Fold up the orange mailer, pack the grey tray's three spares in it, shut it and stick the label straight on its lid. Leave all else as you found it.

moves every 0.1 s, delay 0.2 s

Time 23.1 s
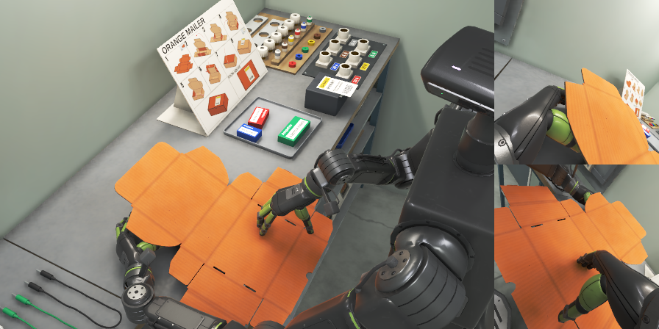C542 R524739453502600500400502501096t515488623i521605624m503605625r487607622l472604602e605723490 L442734448538527588589515457096t515512623i521395624m504394625r487393622l472396602e510714360

Rm501502501
R501504500 L500499500500500500500
R501505500
R501508500 L501498500
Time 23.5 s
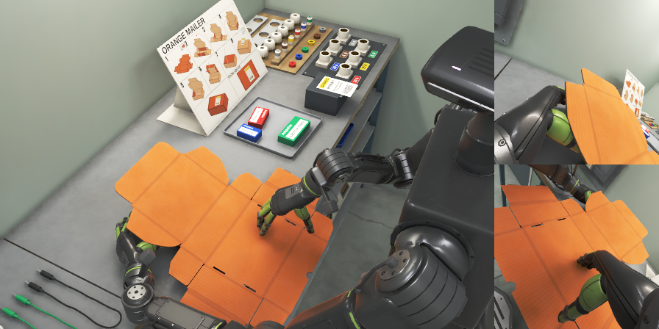C542 R525739453503600500400503501096t515488623i521605624m504606625r487607622l472604602e605723490 L442734448539527588589515456096t515512623i521395624m504394625r487393622l472396602e510714360

R501510500
R501510499
R502509499m501503500
R502510500
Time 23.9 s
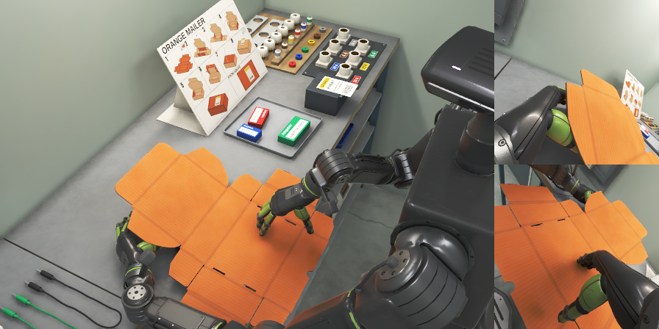C542 R524739453502600500400502501096t515488623i521605624m504605625r487607622l472604602e605723490 L443734448539527588589516456096t515512623i521395624m504394625r487393622l472396602e510714360

R502510500
Rm502503501
hold
Rm502503501 Lt502500500
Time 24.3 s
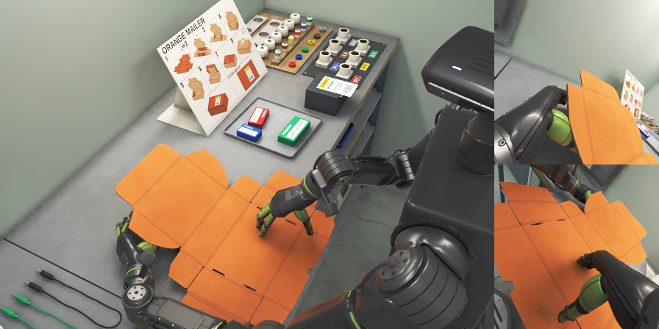C542 R524740453502600500400502501096t515488623i521605624m503606625r487607622l472604602e606724490 L443734448539527588589516457096t514512623i521395624m504394625r487393622l472396602e510714360

hold
R502509500m502504501
R502510499 Lt503501500
R502511499 Lt503500500
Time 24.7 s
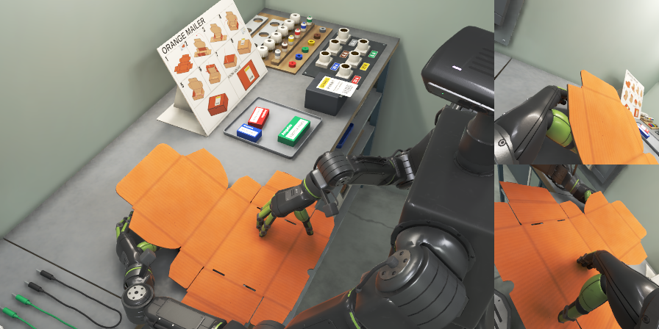C542 R524740453501600500400501501096t515488623i521605624m504606625r487607622l472604602e606724490 L442734448539527588589516457096t514512623i521395624m504394625r487393622l472396602e510714360

R502511499
R502511500
R502511499 Lt503499500
R502511499m503504500 Lt504499500
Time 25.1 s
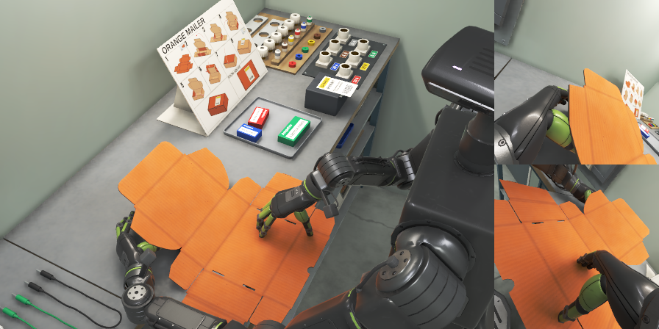C542 R524741453501600500400501501096t515488623i521605624m503606625r487607622l472604602e607724490 L443734448539527588589516456096t514512623i521395624m504394625r487393622l472396602e510714360

R502512499
Rm503504501
Lt503499500
Lt503498501
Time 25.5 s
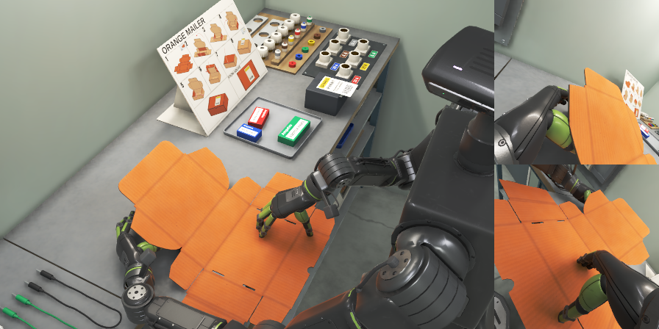C542 R524741453500600500400500502096t515488623i521605624m504606625r487607622l472604602e608724490 L443734448539527588589516456096t516510623i521395624m504394625r487393622l472396602e510714360

Lt503498501
hold
R502512499 Lt503499500
hold
Lt502500499
hold
R502513499
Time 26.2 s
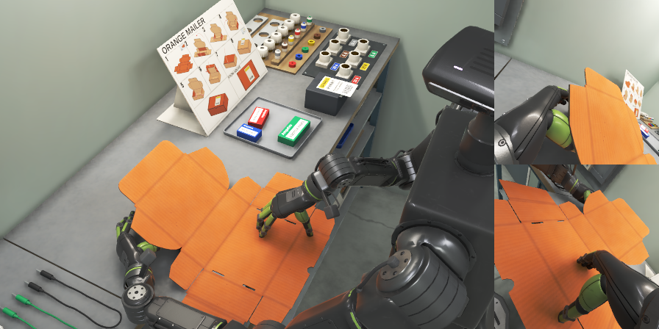C542 R524741453500600500400500502096t515488623i521605624m504606625r487607622l472604602e608724490 L443734448539527588589516456096t517508624i521395624m504394625r487393622l472396602e510714360

Lt504502500
Lt502502500
hold
Rm503505501 Lt501501500
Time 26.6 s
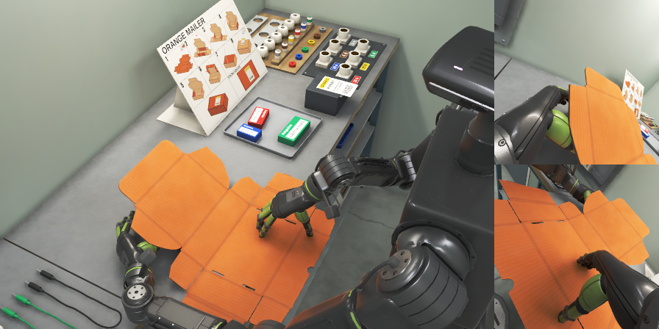C542 R524741453499600500400499502096t515488623i521605624m504606625r487607622l472604602e608724490 L443734448539527588589516456096t517507623i521395624m504394625r487393622l472396602e510714360

L500499500
L508493496501501499500t500501499
L519484490502503498500
L525479486503503498500
L527477486504502498500
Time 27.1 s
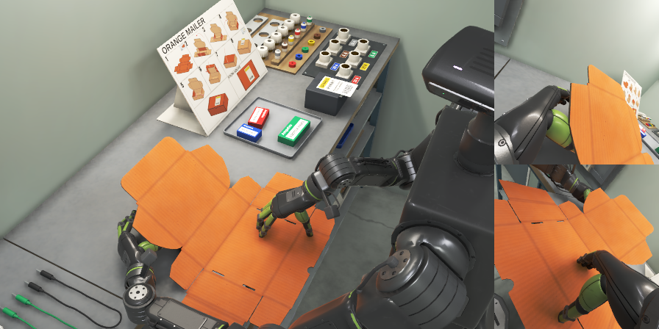C542 R524741453499600500400499502096t515488623i521605624m504606625r487607622l472604602e608724490 L446730446541525588588516455096t515505623i521395624m504394625r487393622l472396602e512716355

L529480485504501497500
L531485483504501497500t503503500
L532492482503501498500t504503500
L532498482e523507470
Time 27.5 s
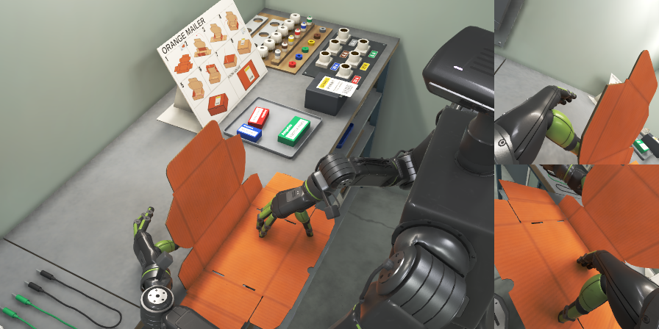C542 R524741453499600500400499502096t515488623i521605624m504606625r487607622l472604602e608724490 L457723440543520588587516454096t514506623i521395624m504394625r487393622l472396602e517720346

L531506483501500499500e524507473
R501512499m502505501 L530512484t503503499
L520510490
Lt501504499
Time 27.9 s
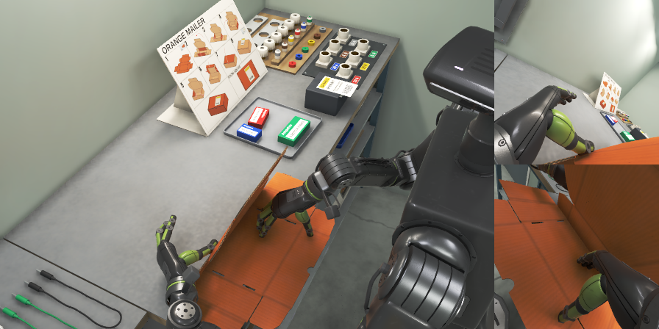C542 R524741453499600501400499502096t515488623i521605624m504607625r487607622l472604602e608724490 L472723432543517588587516454095t518505624i521395624m504394625r487393622l472396602e531724332

L488496506
L473490514t499503499
L464491519499500500500
Rm503504501 L462497520t498501500
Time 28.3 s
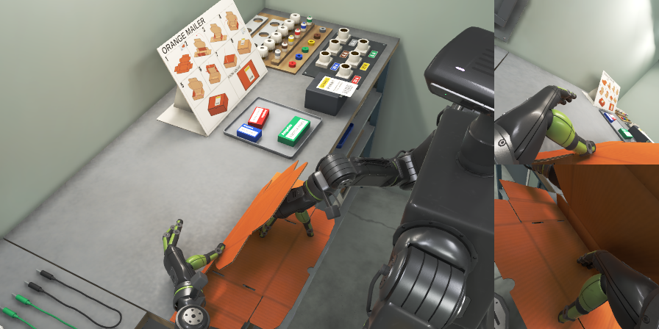C542 R525741453499600501400499502096t515488623i521605624m504607625r487607622l472604602e608724490 L470722434544517588587516454096t519507623i521395624m504394625r487393622l472396602e528724334

Rm503504501 L463505519498499501500t498501500
L464511516497499502500t498501500
L467514503496499502500
L469513487497499502500t498503500
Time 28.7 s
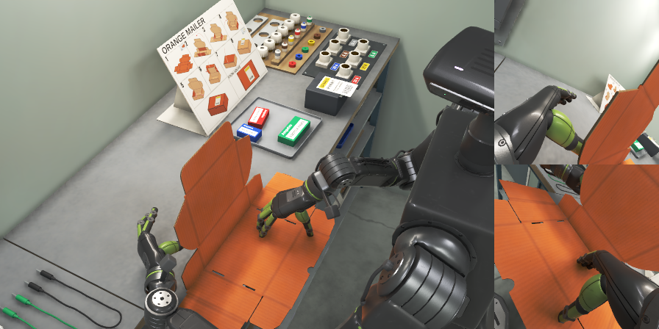C542 R524741453499600501400499502096t515487623i521605624m504607625r487607622l472604602e608724490 L456723441543519588587516454096t517508623i521395624m504394625r487393622l472396602e519721344

L470509471498499501500t498504500
L472505461
L472503457499499500500
Rt500501501m502503501r500499500l500499500 L474502457t500498501i500502501m500503500r500503500l500502501
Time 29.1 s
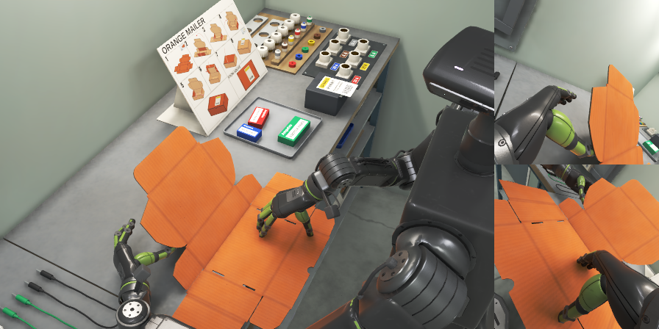C542 R524741453499600501400499502096t515487623i521605624m504606626r487607622l472604602e608724490 L442728431542523588587516454096t515512623i521395624m504394625r487393622l472396602e510714348

R502504499499498495500 L491495463496500500500e496492474
R503494499498498497500 L513487472492500499500m500502500e512501455
R503486499498497500500i500497501m501500500r500498500l500499501 L528482476490499498500t500496501i500502500r500503500l500502501
R506483499498495507500t500506502i500495502m499495499r500498500 L536478475490500498500t500492502i500504501m500501500
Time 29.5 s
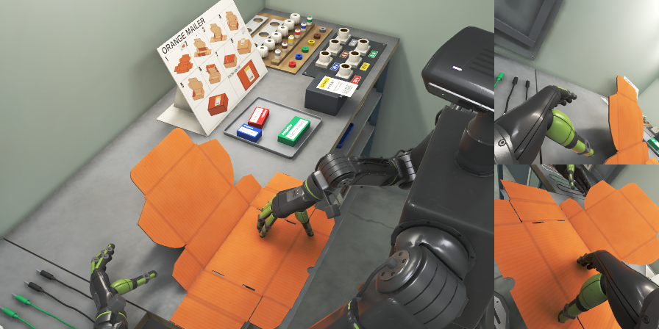C542 R525741453501600500400501501096t515488623i521605624m505609626r487606622l472603602e608724490 L437727416542526587588514454096t515510624i521396625m504396625r488396622l472398603e507711343

R509487498498493512500t500510502i500490502m498493499r500496500l500497502 L538477476489501499500t500496500i500504500m500505500r500504500l500501501
R510491499497493514500t500503500i500497500m499494499l500498501 L533482484490505502500t500493501i500504501m500502500l500502501
R509493500497493515500t500502500i500498500m499496500r500495500l500497501 L526488493492509504500t500499499i500503500m500505500r500504500l501500500
R508494499497492515500i500502499m500499500l500498501 L519492500493512505500t500497500m500502500l500503502
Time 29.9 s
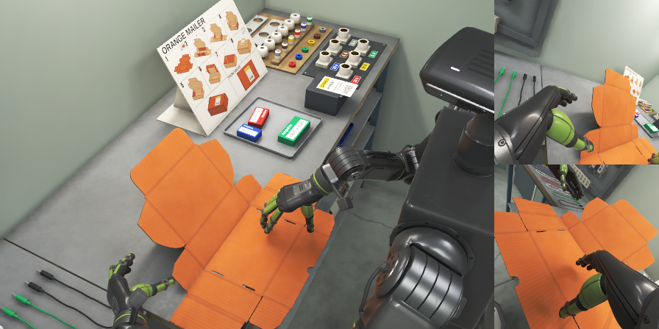C542 R527735452486599496401486492088t515496625i521597626m504602625r488602622l472601604e616721494 L452718405544541580587504451088t515503625i521401626m504400625r488400622l472399604e517707316

R508495499497492515500t500507501i500497500m500498500r500495500l500497502 L516494503493513507500t500491501i500505501m500504500r500504500l500504502
R509495499497492516500t500503500m500495500 L514496506494514508500t500497500i500501500m500501500
R509494499497493516500t500503500i500496500r500496500l500499501 L513497508495515508500t500491500i500504500m500503500r500504500l500503502
R509494499497493515500t500501499i500497500m500495500r500497500l500497501 L513498509495515508500t500502499i500501499m500505500
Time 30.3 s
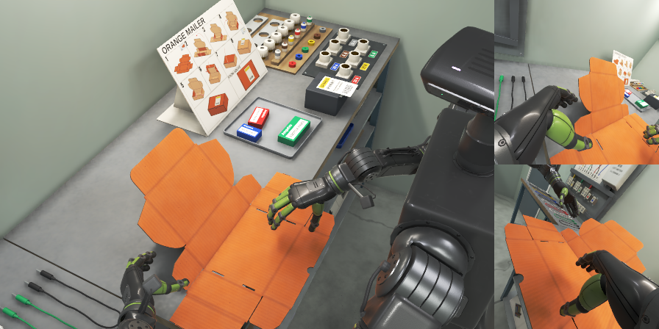C542 R529733451468594490408466482085t515498625i521597626m504600625r488597622l472599605e628718497 L459716405552552568578505437079t515498625i521405626m504403625r488404622l472404607e515704314

R509494499497492515500t500503500i500496500m500495500r500495500l500496502 L513499510494516509500t500501499i500502499m500505500r500504500l500502501
R509495499497492516500t500504500i500497500m500495500l500499501 L512500511494516509500t500502500i500500499m500501500
R507495499497493515500t500504500m500499500r500498500l501497501 L511499511495516509500t500493500i500502500m500501500r500504500l500503501
R504497499498496509500t500511500i500495500m500498500 L512499510495516509500t500498500i500504500m500504500
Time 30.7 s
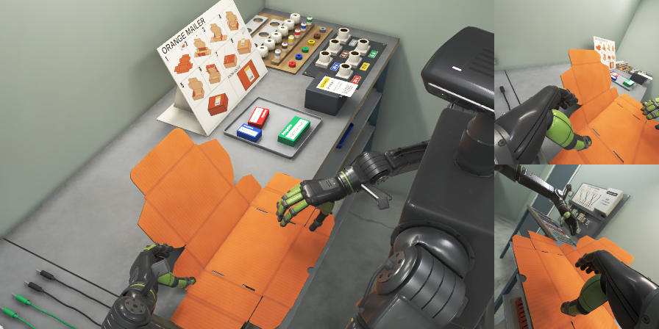C542 R532730450446582480422443473075t515502625i521592626m504593625r488591622l472595607e644708502 L465717409559565548557508418074t515497624i521408625m504407625r488409621l472407608e508702321

R502498499t500502500i500499500 L512499510495515509500t500494500m500502500r500504500l500503501
Rt500498500l499502499 L512500510495515508500t499500500i500504500m500505500l500502501
L513500510495516508500t500495500i500503500m500501500r500504500l500504501
L513499510494516509500t500487499i500507500m500504500
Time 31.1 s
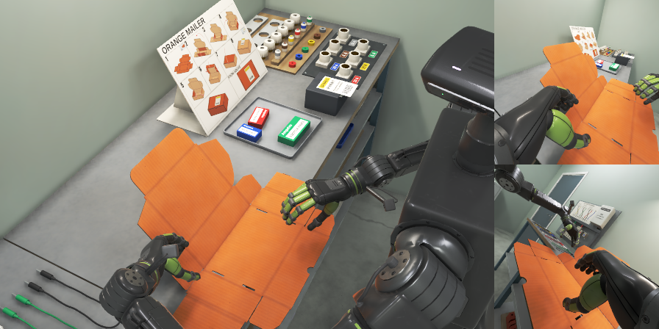C542 R533729450441577476428436472067t515508625i521589626m504591625r488591622l474589609e646706503 L470717412559575531538508408066t515492625i521411625m504410625r488412621l472410609e504700326

L513499511494516509500t500498500i500505500m500505500r500504500l500504500
L513499511495516509500
L512499509496514508500t500502500i500502500m500501500
L508499505497508505500t500502500i501500500m500502500
